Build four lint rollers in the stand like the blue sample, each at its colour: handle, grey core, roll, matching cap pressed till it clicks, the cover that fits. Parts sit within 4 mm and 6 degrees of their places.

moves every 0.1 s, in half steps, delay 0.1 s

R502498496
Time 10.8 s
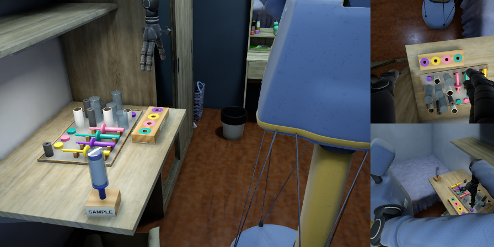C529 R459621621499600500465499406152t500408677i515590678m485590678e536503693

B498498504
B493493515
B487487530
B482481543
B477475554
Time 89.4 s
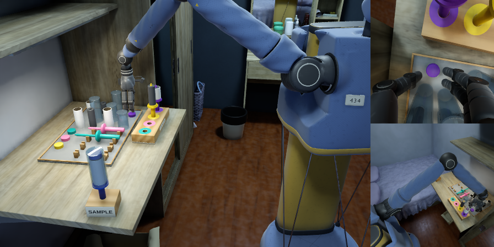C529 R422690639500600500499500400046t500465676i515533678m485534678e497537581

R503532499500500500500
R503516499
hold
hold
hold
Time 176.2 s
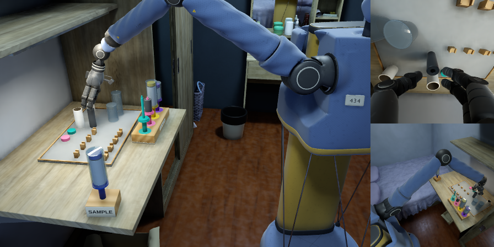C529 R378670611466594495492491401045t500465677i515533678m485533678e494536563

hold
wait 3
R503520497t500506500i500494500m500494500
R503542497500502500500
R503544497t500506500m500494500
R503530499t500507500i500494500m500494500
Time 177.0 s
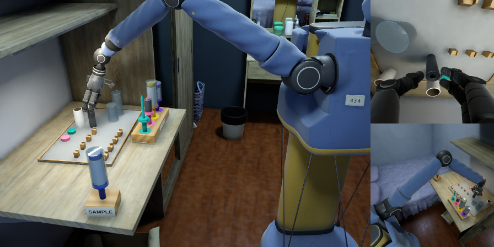C529 R378677610467594495491491401034t500471677i515527678m485528678e492540564

R504514500t500506500i500494500m500494500
Rt500506500i500494500m500494500
R503496499t500500499i500494499m500499499
Rt500507497i500496498m500495498
Rt500513495i500494497m500491496
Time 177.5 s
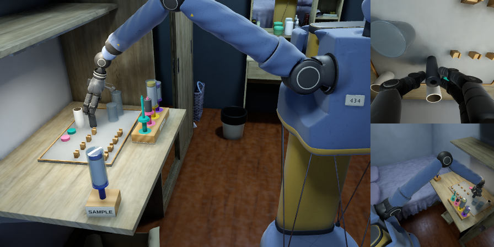C529 R378679610466594495491491401027t500474677i515522678m485525678e492541564

R504494500
R515474496i500494498e499498493
R527452490m500491498e512478484
R548430482500502500500i500493498e529454476
R564416477500506500500e542438466
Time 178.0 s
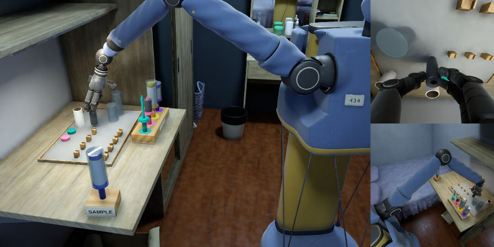C529 R382673609466594495491491401026t500476677i515523678m485525678e494537561

R572412474500506500500m500490497e548434463
R572416474498506499500t500513496i500492498m500489497e553438463
R572418474498508499500t500514495i500491497m500488496e554442463
R572418472499506497500t500515495i500490497m500487496e557442462
R575418471499506497500e560444461
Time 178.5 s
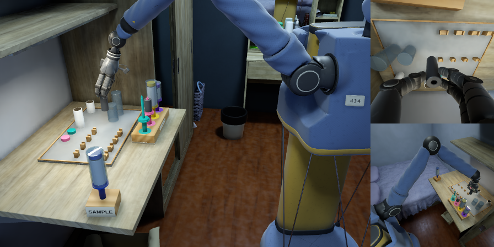C529 R403649601465594497484491402025t500476677i515522678m485525678e514512547

R575422471499506497500
R568434472499506497500
R560444475500506500500e538476447
R555450477500504500500e513502414
R556452473499504497500e499522392
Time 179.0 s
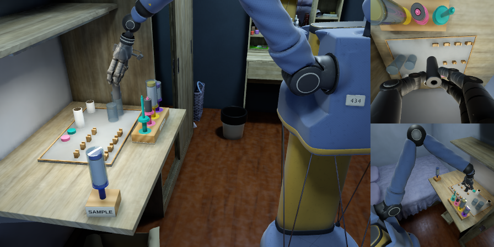C529 R419633595465594499479491403025t500476677i515522678m485525678e528501535

R560454470e494532389
R563458469498502499500e495538392
R567464465498502499500e495546392
R569472459499504497500e493552396
R557484467e492544421
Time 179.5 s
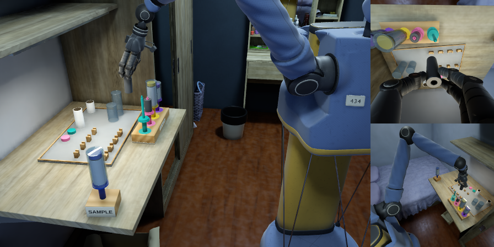C529 R437622584465594501475492403025t500476677i515522678m485525678e531511497

R542494480498502499500e489534453
R525500494e485528475
R513500501e481526484
R508498502e483518494
hold
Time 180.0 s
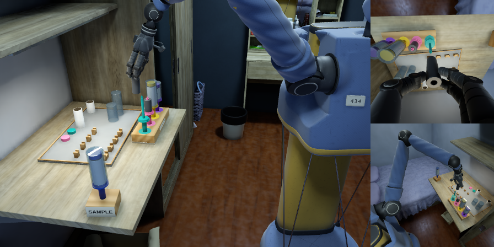C529 R444622580465594501475491404025t500476677i515522678m485525678e529518488

hold
hold
hold
hold
R503500503
R501500507
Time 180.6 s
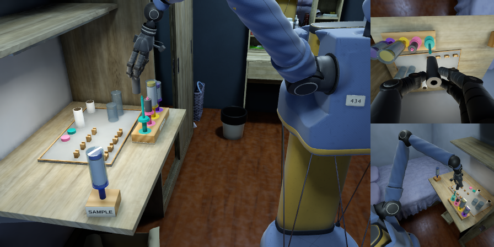C529 R444621580466594500475491404025t500476677i515522678m485525678e529517488

hold
hold
hold
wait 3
R517504501501500498500e481528484
R529512498e470546469
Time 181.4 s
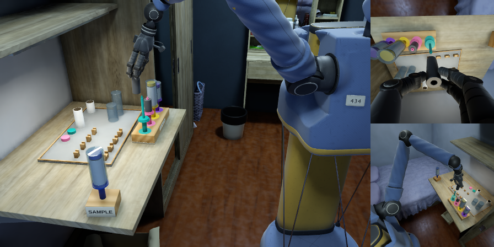C529 R444622581466594500475491404025t500476677i515522678m485525678e529517489

R528518497e475540478
R518518499e484522492
R512520503
R506520505
R503530503
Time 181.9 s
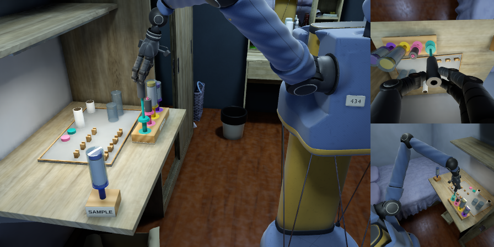C529 R449628580466594501475492404025t500476677i515522678m485525678e525525483

R501542503501500498500
R502562501e467534500
R504576502e460542501
R503574503e463538503
R503560503e469530505
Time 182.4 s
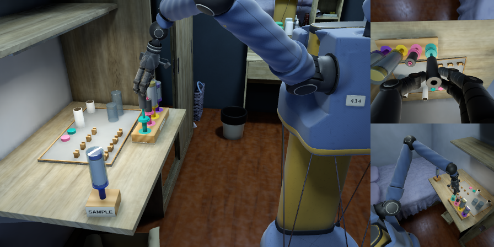C529 R449642580467594501475492404025t500476677i515522678m485525678e519531483

R505540503e476524504
R504522502
R502508501
hold
R503498503
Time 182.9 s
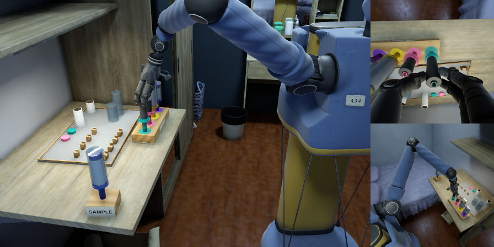C529 R449653580467594501474492404025t500476677i515522678m485525678e515535484

hold
Rt500511497i500492498m500490497
Rt500504499i500497499m500497499
R501494503t500499500i500501500m500501500
R502476501499500502500t500498500i500502500m500502500
R504450502500500504500t500497500i500503500m500503500
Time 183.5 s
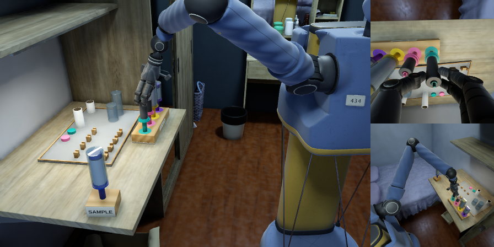C529 R449652580467594501474492404028t500474677i515523678m485526678e516534484

R502422505502500505500t500496500i500504500m500504500e524480491
R497410512503500508500t500488500i500512500m500511500e523480493
R475432535505498509500m500509500e500488515
R454466560506498511500i500509500e471502539
R442502577506498511500e448520551
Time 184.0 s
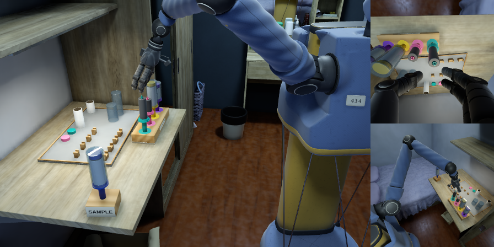C529 R445634585461592504476494403050t500463677i515534678m485536679e519529486

R441524581508498512500e440530554
R442532579508498510500e439534556
R444532578508498510500e438538557
R444532578508498512500e440542558
R442534579508498512500e442544559
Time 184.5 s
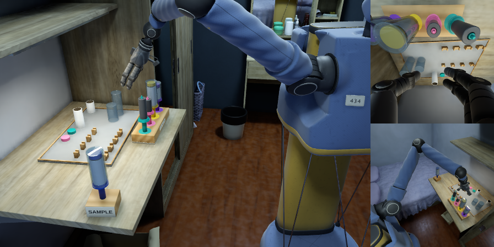C529 R428641606453588509478498402053t500461677i515537678m485537679e504537502

R438536577509498513500e445548558
R437536574509498515500e447550557
R438536573509498515500e450554556
R437538570509498513500e451558554
R433540568508498506500e451562559
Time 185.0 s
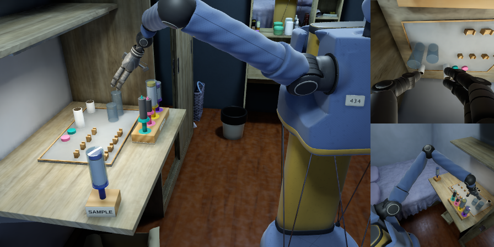C529 R410651626443581513480502402053t500461677i515537678m485537679e490549518

R431540567504498500500e451566568
R429538562500498491500e451574577
R432536557497498483500e454576585
R450528536498498486500e475536572
R475516517499500493500e502482558
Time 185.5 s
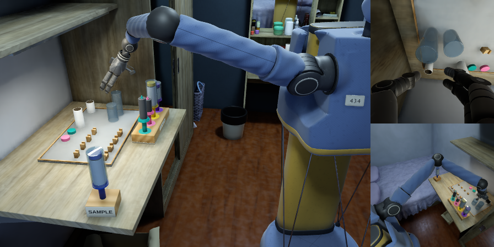C529 R393661642449585513483504402053t500461677i515537678m485537679e481562534

R489502510500500496500e515454553
R490500507e517452559
R488504508500500496500e520456562
R487508509e517468563
R485506509500500496500e511484553
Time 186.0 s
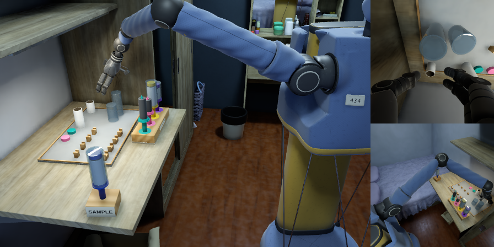C529 R388664646454588511484504401053t500461677i515537678m485537679e485551550

R488506508500500496500e504496548
R488504508500500496500e501500545
R490504508500500496500e501502545
R488504508499500493500e502506549
R481510509500500491500e503512565
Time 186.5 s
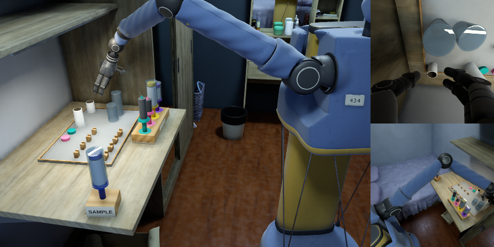C529 R383667649458590510484504401053t500461677i515537678m485537679e489545563

R472514513498500490500e503520579
R469514514498500490500e500530581
R469514514499500488500e499536579
R471516511499500488500e496544575
R472512509497498488500e492556569
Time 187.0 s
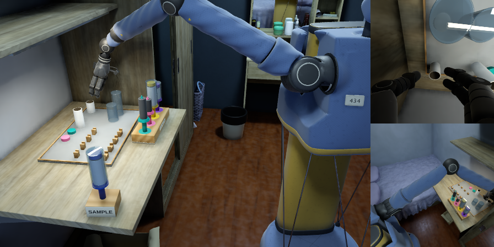C529 R375672653469595508485503401053t500461677i515537678m485537679e491550587

R471512506498498486500e488566565
R471512506500498485500e485574557
R473512501500498487500e483578547
R474512490500498491500e479574526
R476508485503498495500e477564507
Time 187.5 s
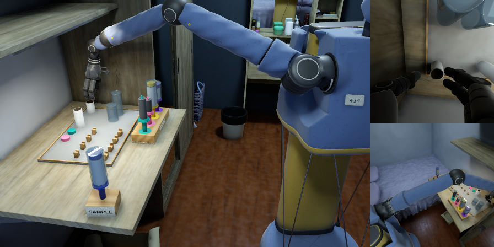C529 R368676656481598505487503401053t500461677i515537678m485537679e490561599

R485504484503496497500e480550500
R495500491e487536500
R501496498e489530504
Re491528505
hold
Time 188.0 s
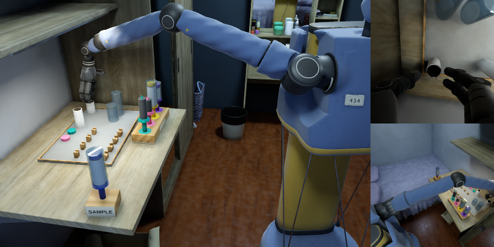C529 R363678654484598506490504401053t500461677i515537678m485537679e488567599

hold
hold
hold
R506496496
R505494494
R505494494
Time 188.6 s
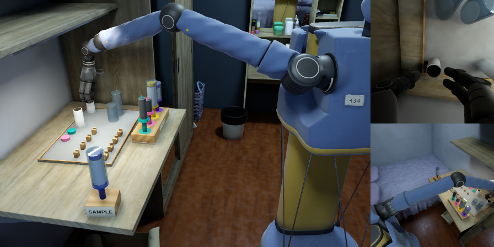C529 R363678653484598506490504401053t500461677i515537678m485537679e488567599

hold
hold
hold
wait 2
R503518499t500506499i500495500m500494499
R504540502e489548515
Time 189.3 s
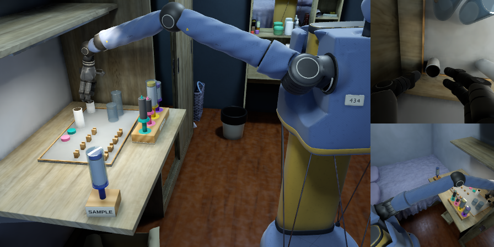C529 R364680653484598506489504401052t500462677i515536678m485536678e487568599

R503544499t500506500i500495500e489548515
R503530497t500505500i500495500m500495500e490540508
R505512498t500505500i500495500e489534504
Rt500505500i500495500m500496500e490528502
Rt500501500i500495500m500496500
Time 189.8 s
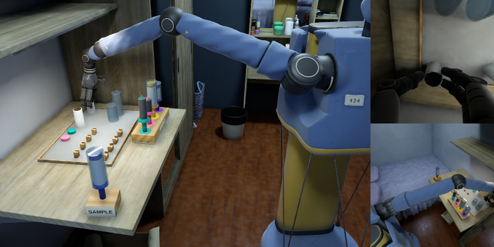C529 R363687653484598506490504401037t500470677i515529678m485530678e487571601

Rt500502500i500499500m500499500
Rt500503499
R504494495t500504499i500499500m500499500
R511478485i500498499
R521460474i500497499m500497499
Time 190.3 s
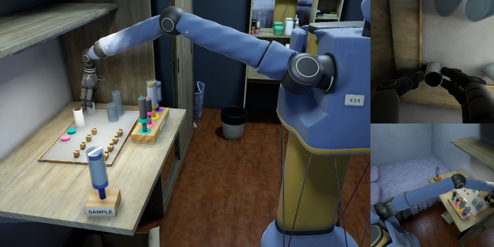C529 R364687652484598506490504401036t500471677i515529678m485529678e487571601

R529452465499492506500
R535454457499482513500
R539454450497474516500
R542452442494470517500
R552450436493470519500
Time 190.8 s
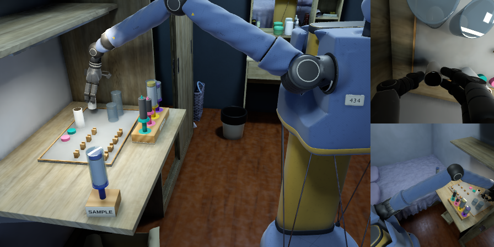C529 R372674639471596501507503400035t500471677i515528678m485528678e497545594

R561446429495468520500
R568444430495468520500
R572444434493470519500
R576448440496468514500
R581448445499468506500
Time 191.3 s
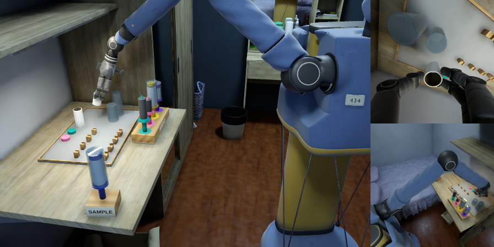C529 R390660621456589488534504406035t500471677i515528678m485528678e514520589

R581450449503468497500
R582452452508468488500
R583454454510468483500e520466439
R584454457510468483500e518468431
R586454462510468483500e519470434
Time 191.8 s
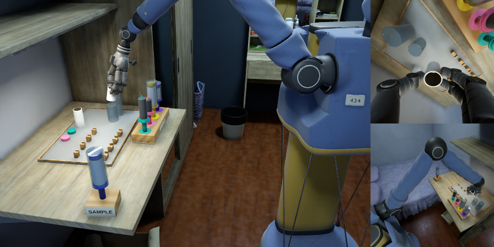C529 R410649609466593484558507419035t500471677i515528678m485528678e523508578

R587456465510470483500e512478417
R587458470512470484500e499488396
R587462470511470485500e493498387
R587470470509470486500e491506395
R586484471506470487500e490512407
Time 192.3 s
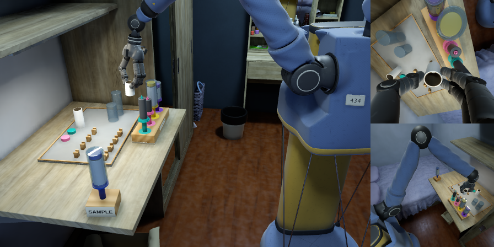C529 R436638598484598488581506441035t500471677i515528678m485528678e529500544

R572498478503474493500e484520424
R551508484499480497500e471530443
R532510493499486497500e467532463
R516506499499492497500e472526478
R509502500e479518493
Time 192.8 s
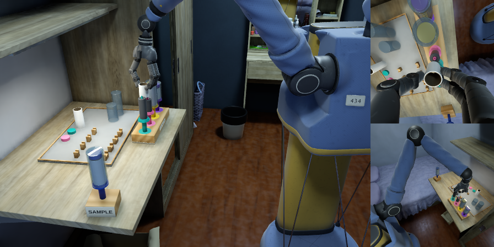C529 R448640593489599488590505456035t500471677i515528678m485528678e525505527

R505498503e486510502
hold
hold
hold
hold
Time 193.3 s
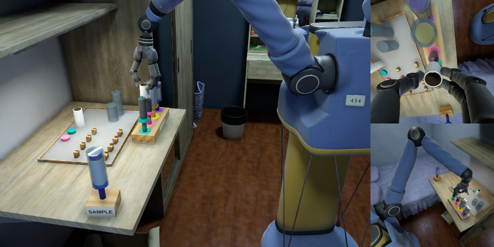C529 R448640593489599487590504456035t500471677i515528678m485528678e525505527

hold
R501498503
R500498504
hold
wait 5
R508506512502500501500e472524489
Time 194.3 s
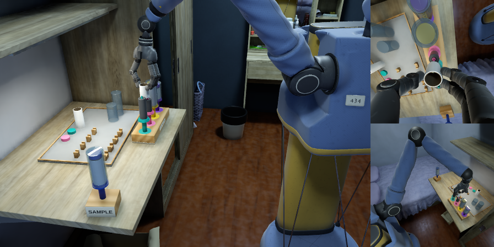C529 R448640594489599487590504456035t500471677i515528678m485528678e524505528

R511512523e457542478
R511518523503500499500e459538488
R509520518
R508518510
R505516504
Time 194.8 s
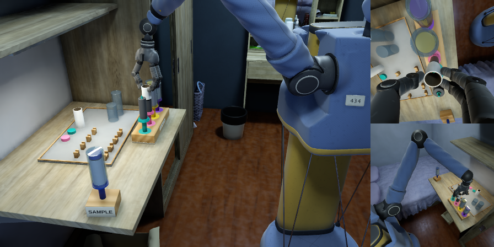C529 R450645598489599489590504456035t500471677i515528678m485528678e518512525

R502508501
R503502499
hold
hold
R502516501
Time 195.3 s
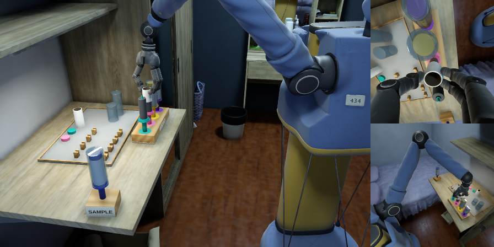C529 R450647598489599489590505456035t500471677i515528678m485528678e517512525

R502538501
R502550501
R501550503e464536501
R504540502e469532501
R503524499
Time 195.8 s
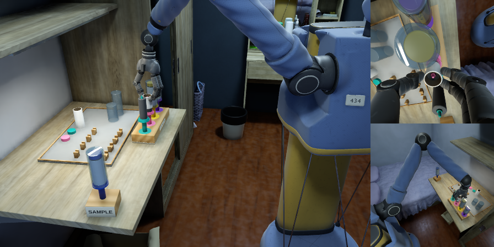C529 R450658599490599489590504456035t500471677i515528678m485528678e510519526

R504508500
hold
hold
hold
Ri500499500m500499500
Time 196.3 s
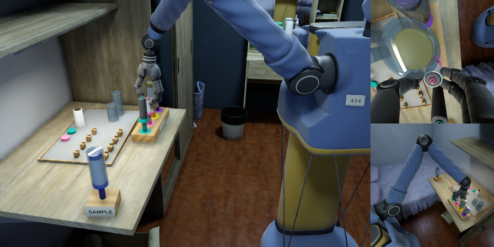C529 R450660598489599489590505456035t500471677i515528678m485528678e510519526

R502496501t500501500
R502476501t500499500i500501500m500501500
R502450501498502499500t500498500i500502500m500502500
R504420502496504500500t500496500i500504500m500504500
R502398501493504501500t500495500i500505500m500505500e540458523
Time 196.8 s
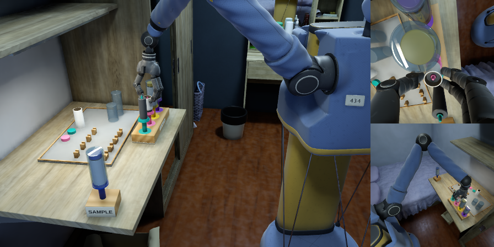C529 R450656598490599488589504455037t500470677i515529678m485529678e513516526

R496392505491504500500t500493500i500507500m500506500e537462526
R486408507492506498500t500494500m500505500e519478531
R461472513492506498500e483506547
R436538519494504499500
R426574523494502499500
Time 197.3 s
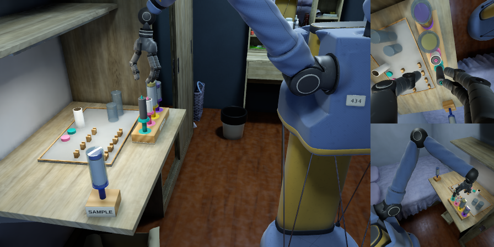C529 R444635600489598482587501450053t500462677i515537678m485537678e517510536

R426578523496502500500
R429574520495504502500e437560566
R429568520495504502500e439564566
R424564522495504502500e443568571
R417560521495504502500
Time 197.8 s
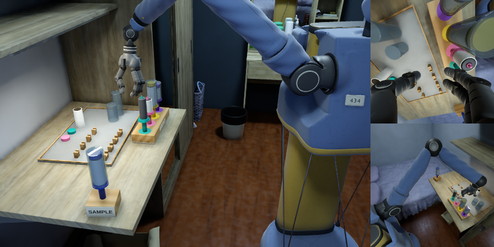C529 R423656606490597477586497448053t500461677i515537678m485537678e502525555

R415554522497504503500
R415546522497504503500
R418536520497504503500
R424528518497504503500e465572570
R427520515e469572567
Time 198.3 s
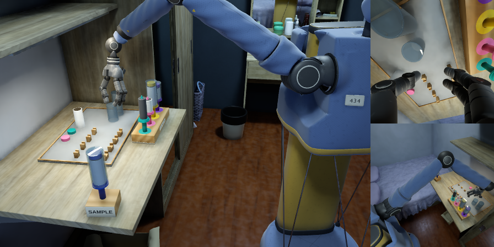C529 R402668612489596473584494446053t500461677i515537678m485537678e495538573

R432512515499502502500e477568564
R439506514499504502500e480566563
R440504512497502503500e483572565
R441500513498502504500e484572568
R444496512499502502500e493566567
